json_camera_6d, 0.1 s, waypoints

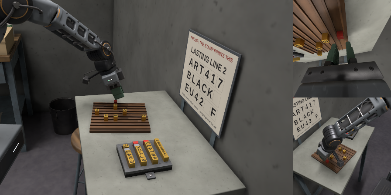R -111 -16 994, 32 82 48, -12 -47 88, 23. Camera 1369, 8 -89 -45
{"arm": {"position": [-0.111, -0.016, 0.994], "rotation": [-0.940, 0.338, 0.047, -0.123, -0.466, 0.876], "gripper": 0.023}}

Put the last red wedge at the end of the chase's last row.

{"arm": {"position": [-0.114, 0.003, 1.004], "rotation": [-0.940, 0.337, 0.046, -0.123, -0.465, 0.876], "gripper": 0.023}}
